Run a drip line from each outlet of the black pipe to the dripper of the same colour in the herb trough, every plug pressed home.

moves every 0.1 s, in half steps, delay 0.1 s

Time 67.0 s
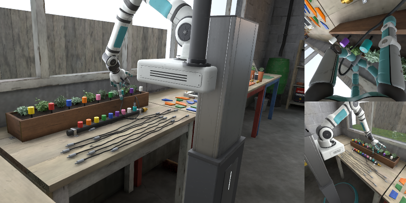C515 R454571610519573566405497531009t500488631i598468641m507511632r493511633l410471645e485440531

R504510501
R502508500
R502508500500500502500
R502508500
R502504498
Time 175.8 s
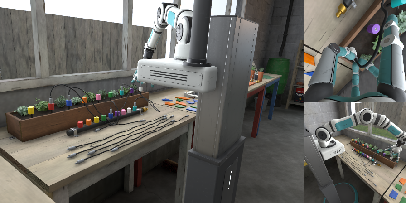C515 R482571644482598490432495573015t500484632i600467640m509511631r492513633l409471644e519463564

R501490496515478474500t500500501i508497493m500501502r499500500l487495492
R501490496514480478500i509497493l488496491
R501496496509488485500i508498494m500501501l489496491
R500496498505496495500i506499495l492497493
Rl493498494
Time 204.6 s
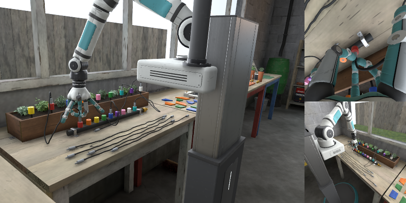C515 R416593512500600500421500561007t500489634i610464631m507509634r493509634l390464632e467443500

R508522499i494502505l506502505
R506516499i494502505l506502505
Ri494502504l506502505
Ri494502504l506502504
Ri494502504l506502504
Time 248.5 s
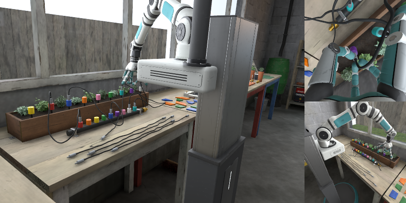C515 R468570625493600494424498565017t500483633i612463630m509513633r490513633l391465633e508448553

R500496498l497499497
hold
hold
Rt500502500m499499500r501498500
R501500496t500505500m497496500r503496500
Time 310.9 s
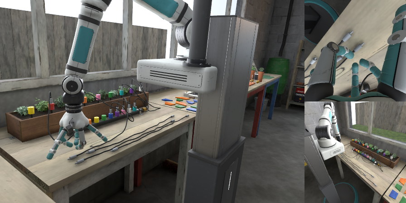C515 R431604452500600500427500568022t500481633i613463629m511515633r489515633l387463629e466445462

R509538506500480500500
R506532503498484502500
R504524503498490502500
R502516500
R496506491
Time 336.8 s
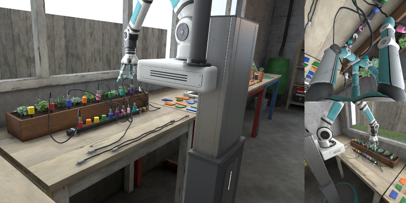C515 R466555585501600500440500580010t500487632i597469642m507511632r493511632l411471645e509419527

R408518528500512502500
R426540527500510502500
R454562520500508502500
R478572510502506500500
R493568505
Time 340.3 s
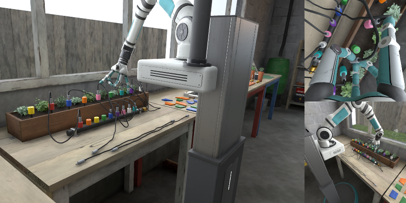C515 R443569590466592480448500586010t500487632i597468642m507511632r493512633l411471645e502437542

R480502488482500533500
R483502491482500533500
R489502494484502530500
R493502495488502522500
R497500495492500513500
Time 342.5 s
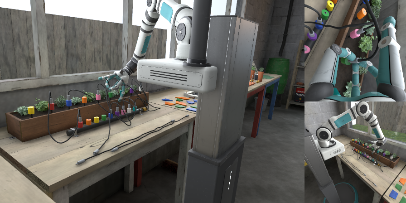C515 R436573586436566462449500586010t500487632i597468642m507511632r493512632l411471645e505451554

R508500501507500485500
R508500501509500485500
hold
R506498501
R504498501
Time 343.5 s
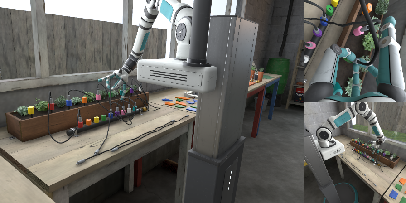C515 R438574587443575466449500586010t500487632i598468642m507511632r494512633l411471645e504448551

hold
Rt500508494m496494496r503492494
R502500498t500511492m495492494r505490492
R502502498m495492493
R500506498
R500508498r504489491
R500508498r504489492
R500506498
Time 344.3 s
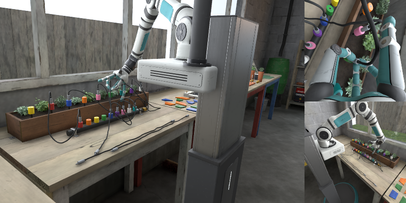C515 R438574587443575466449500586010t500488632i597468642m507510631r495512633l411471645e504448552

hold
hold
R500502498509500485500t500510493i504499497m495493495r504490493l498500499
R502498498515500472500t500505496i508497494m498497497r501494496l490497495
R501492496520500467500t500499499i513496489m501501500r497499499l483495490
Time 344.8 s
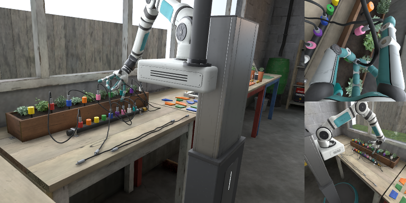C515 R438575587446578468449500586009t500488632i598468642m507510631r495512633l411471645e503447550

R503488496521498465500t500496500m502503501r496501499l483494489
R501486496521498465500i508498493m502503501r496501499l488496491
R498484498523500465500t500497500i506498495m502502501r497501500l490497492
R498486498523500465500i505498495r499501501
R498486498521498465500t500500501i506498494
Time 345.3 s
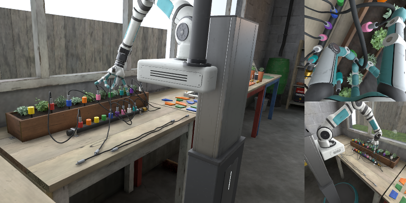C515 R439573587472595483449500586016t500484632i610464632m509513632r491513632l391465633e498439541

R500486498521498465500t500501500i506498493
R500488498521500465500i506499493
R500494498514500476500
Ri504500495m500499500
Ri502500498
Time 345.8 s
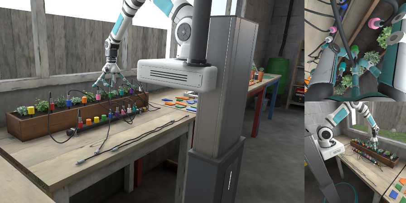C515 R439570588499600499447500585017t500484632i615463627m510513633r490514633l387463629e491437534

hold
Ri500499499
Ri500499500
Ri499500500
Ri500500499
R504498501
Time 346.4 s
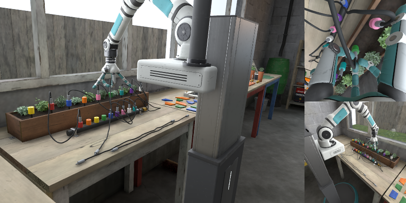C515 R439570588500600500448500585017t500484632i613463629m510513633r490514633l387463629e491437534

Ri503499496
Ri504498495
R502498498i505498494
Rt500503500i502499497m497497500r502497500
Rt500505500i502499498m497496500r503496500
Rm497496500r503496500
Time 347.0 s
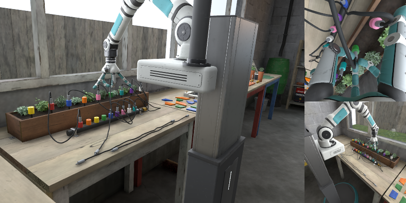C515 R439570588500600500448500585014t500485632i611464631m509512633r491513633l387463629e491437534

Rt500505500i502499498m497496500r503495500
Rt500505500m496496500r503495500
Rt500499500m496496500r504495499
R504500499m499500499r505494501
Rt500505496m496496496r504496496l501500501
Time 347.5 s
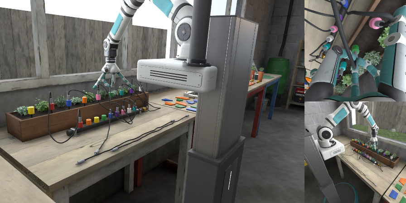C515 R439570588500600500448500585004t500489633i611464631m506507634r494507634l387463629e491437534

Ri500500499m497497496l502501502
Ri499500500l503501503
Rt500506497i499500501
Rt500506496m497496496r503497496l503501502
R502502500t500507496i500500499m496495496r503496496
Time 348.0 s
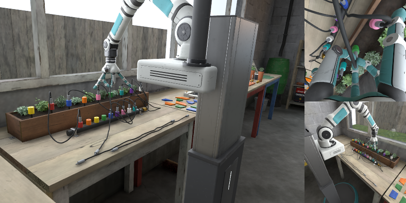C515 R439570587500600500448500585002t500490633i608465633m506508633r495506633l389464631e491437534

Ri499500500l502500501
R502506498t500507495m496494495r503495495l504501503
R504512499t500508495i496501503m495493495r504495495
R504518499
R505524497t500509494m495492494r505494494l504501503
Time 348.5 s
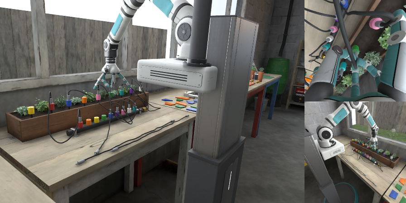C515 R439570588500600500448500585003t500491633i607466634m506508633r495507633l394466635e491438534

R505524497500500500500t500509493i496501503
hold
Rt500510493i495501503m494491493r505492493l503501502
hold
Rt500511492i495501503m493490493r506492493
Rm493490492r506491492l502501501
hold
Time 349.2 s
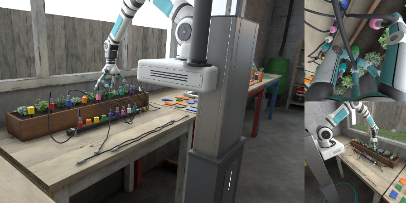C515 R439571588499600500448500585003t500491632i603467637m506508632r495507632l399467638e491438535

R505512497t500510492i499500501m494491493r506492493l500500501
R504504499t500503496i504499498m498497496r501499496l494498496
R502500500t500494499i506498496m503504499r496505499l490497492
R502498500t500491500i507497494m505507500r494508500l490497491
R498490498t500490502i507497494m506508502r494509502l489497491
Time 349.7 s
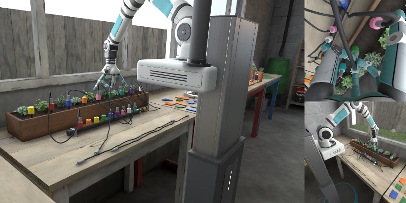C515 R439572588500600499448500585007t500488631i608465634m506509631r494508630l396466637e491438535

R493476495t500494502i507497494m504505502r496505502l490497491
R487458496t500498501i504499497
R485442495t500501500i500501500l497499497
R493428493t500501500i498501501m500499500
R504412491i499500501
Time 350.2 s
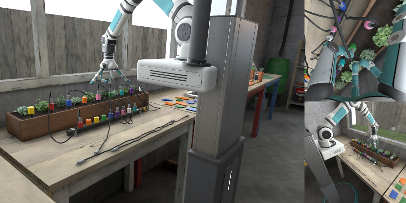C515 R436562587500600500448500585022t500481633i613464629m511516633r489515632l388464630e492435532

R527420476
R557448454t500502498l498499498
R568482429500496500500
R553500410500488500500
R530506400500482500500
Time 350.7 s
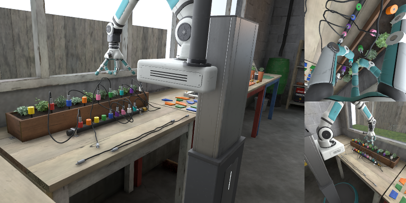C515 R447549575499600501446499584021t500482633i613463629m511515633r489515632l388464630e501420522

R515508393498478498500
R510508392498476498500
R508508392498474500500
R508506392500474500500
R508506392500474500500
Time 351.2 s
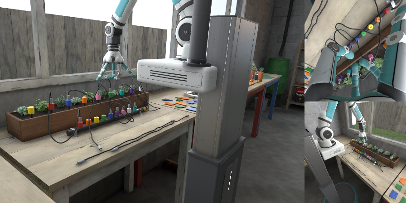C515 R450551546500600500429500570021t500482633i613463629m511515633r489515632l387463629e505412508

R507508394498476500500
R507508394498476500500
R505512393498474502500
R505518393498474502500
R504528397498474500500
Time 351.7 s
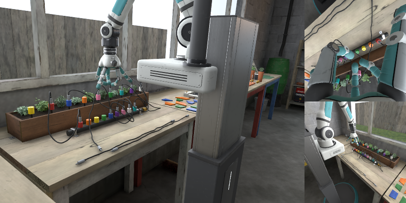C515 R451554517500600501414500552021t500482633i613463629m511515633r489515632l387463629e507409496

R502538401498476500500
R499546404498476500500
R496552408498474502500
R496558410498474502500
R498562412500474500500
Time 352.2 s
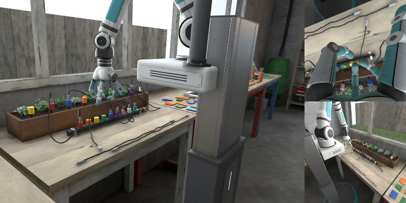C515 R451566491500600500405500530021t500482633i613463629m511515633r489515632l387463629e498412487

R497566416500476500500
R496570422498476502500
R498576433498478502500
R498578445498482502500
R499574461498490502500
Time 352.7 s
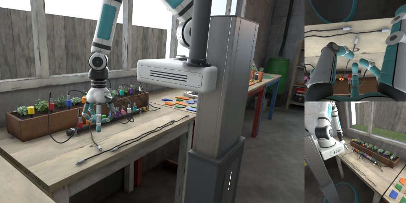C515 R449585470500600501400500509021t500482633i613463629m511515633r489515632l387463629e481424475

R500566476
R501552484
R502538490500500500500
R503524494
hold
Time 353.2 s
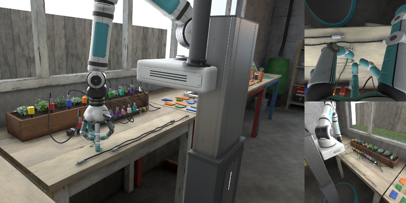C515 R449600465500600500400500506021t500482633i613463629m511515633r489515632l387463629e470437469

hold
hold
R502498500
R502498502500492500500
R501498508500480500500
R501498514500470502500
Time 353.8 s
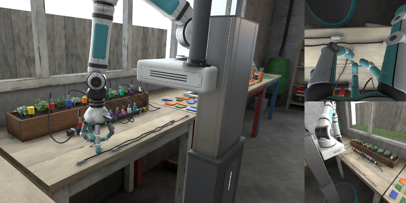C515 R449601464500600500400500504021t500482633i613463629m511515633r489515632l387463629e469438468

R501498518500466502500
R500498520500466500500
R500498520500468500500
R501500518500468500500
R501500516500468500500
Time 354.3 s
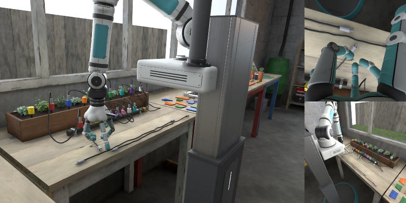C515 R448601469500600500403500474021t500482633i613463629m511515633r489515632l387463629e469438472

R501498514500468500500
R502498511500468500500
R503498507500474500500
hold
R502498502
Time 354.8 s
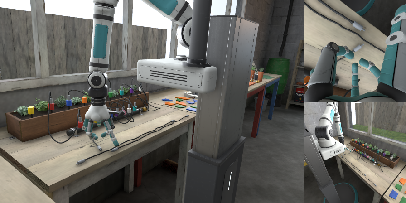C515 R448601472500600500415500448021t500482633i613463629m511515633r489515632l387463629e468438475

hold
R502498500
R504506499
R505518495
R505530493
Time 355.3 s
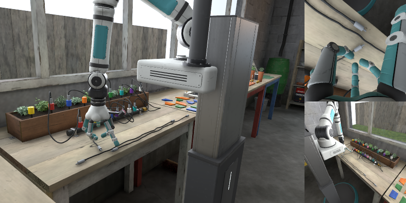C515 R448602472500600500415500447021t500482633i613463629m511515633r489515632l387463629e468439475

R506536491500502500500
R507536493
R505532495
R504526499
R502518500
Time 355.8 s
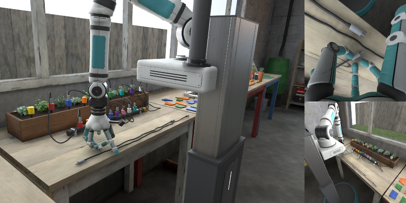C515 R449612470500600500415500448021t500482633i613463629m511515633r489515632l387463629e463447472

R502510500
hold
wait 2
Rt500503500m498497500r502498500
R504498499500498500500t500505500m497496500r503496500
Rt500505500m497496500
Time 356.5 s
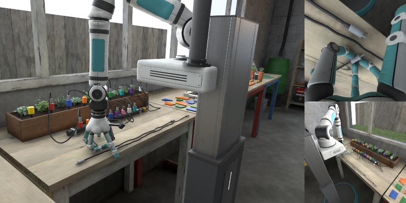C515 R449614470500600500415500448020t500482633i613463629m511514633r489515633l387463629e462450472

Rt500505500m496496500r503496500
Rt500500499m500500499r502498500
R502496500t500503497i499500501m498497497r502498498l501500501
R502482500t500506494i496501503m497494494r503495495l504501504
R504464503t500509493i493502506m495493494r504494493l507502506
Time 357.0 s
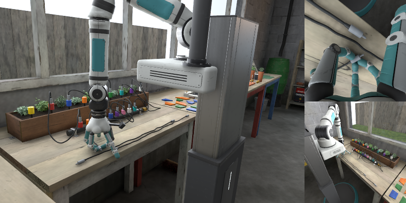C515 R449613470500600500415500447013t500486633i613463629m508512633r492511633l387463629e462450472

R507446507t500508494l507502506
R508430512t500508495i494502505r503494495l506502505
R511414518500504500500i494502505m497494496r503494496l506502505
R513404527500508500500i494502505l506502505
R515404541500514500500i494502504l506502504
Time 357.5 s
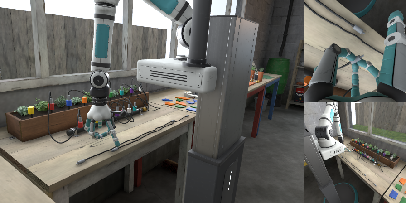C515 R450598472500600500414500448010t500487631i604466636m507511632r492511632l395466636e471435475

R517410554500518500500
R521420565500518500500
R521426573500518498500t500507495i497501502l503501502
R520432579502520498500i495502503r503493495l505502503
R519436583502520500500
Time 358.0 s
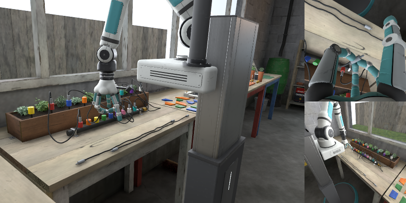C515 R455575487500600500408500462010t500487632i598468641m507511632r492511632l402468641e490417485

R519442587500518500500
R516446590500518500500
R511452596502520498500i498501501m498493496l502501501
R506460599502520498500
R500468602502518500500
